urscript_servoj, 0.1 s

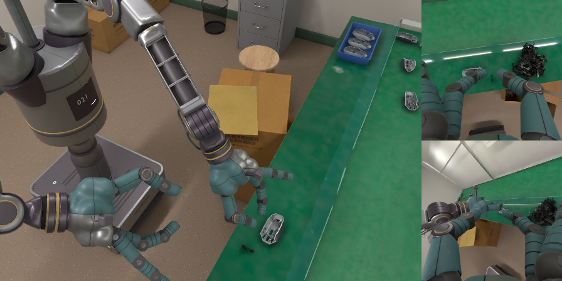R joints 38 38 10 84 58 51 12, 882 -383 492, 65 65 -40, 33 -72 -61, 59, tips 0 -45 232, 37 164 206, 0 42 235, -37 164 206. L joints -24 78 -8 48 147 -31 -55, 1036 -177 268, 56 -9 -82, -15 -99 0, 23, tips 0 27 231, 37 -164 206, 0 -24 235, -37 -164 206. Torso joints 222. Camera 1191 -706 1254, -33 56 -76, 87 48 -2
servoj([0.6593, 0.6590, 0.1783, 1.4635, 1.0194, 0.8836, 0.2031]) # right
rq_move(181) # right
set_thumb([0.000, -0.045, 0.232]) # right
set_index([0.037, 0.164, 0.206]) # right
set_middle([0.000, 0.042, 0.235]) # right
set_ring([-0.037, 0.164, 0.206]) # right
servoj([-0.4141, 1.3688, -0.1443, 0.8312, 2.5642, -0.5326, -0.9665]) # left
rq_move(226) # left
set_thumb([0.000, 0.027, 0.231]) # left
set_index([0.037, -0.164, 0.206]) # left
set_middle([0.000, -0.024, 0.235]) # left
set_ring([-0.037, -0.164, 0.206]) # left
set_torso([0.222])

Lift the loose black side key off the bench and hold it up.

servoj([0.6643, 0.6648, 0.1842, 1.4643, 1.0215, 0.8805, 0.1958]) # right
set_index([0.037, 0.165, 0.206]) # right
set_ring([-0.037, 0.165, 0.206]) # right
servoj([-0.4121, 1.3741, -0.1425, 0.8274, 2.5600, -0.5298, -0.9640]) # left
rq_move(227) # left
set_thumb([0.000, 0.027, 0.232]) # left
set_index([0.037, -0.164, 0.207]) # left
set_middle([0.000, -0.024, 0.234]) # left
set_torso([0.200])
